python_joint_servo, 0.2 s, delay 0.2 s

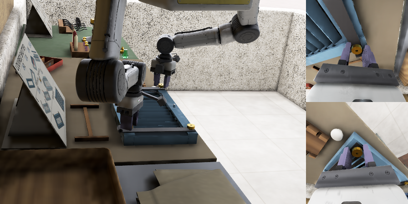R joints 29 37 -67 94 42 -75 -69, 405 -203 865, 0 0 -100, -85 -53 0, 33. L joints -34 23 -38 123 -5 -83 81, 90 137 867, 0 0 -100, -61 80 0, 33. Torso joints 558. Base. Camera -943 767 1412, 77 -53 -36, -54 -84 9
right.servo_j([0.503, 0.646, -1.175, 1.634, 0.733, -1.311, -1.206])
right.gripper.move(0.033)
left.servo_j([-0.600, 0.393, -0.661, 2.150, -0.095, -1.451, 1.411])
left.gripper.move(0.033)
torso.move(0.558)
base.move(0.000, 0.000, 0.000)

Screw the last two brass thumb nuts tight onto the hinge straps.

right.servo_j([0.618, 0.672, -1.349, 1.630, 0.798, -1.233, -1.861])
right.gripper.move(0.021)
left.servo_j([-0.737, 0.179, -0.449, 2.148, -0.180, -1.413, 1.865])
left.gripper.move(0.021)
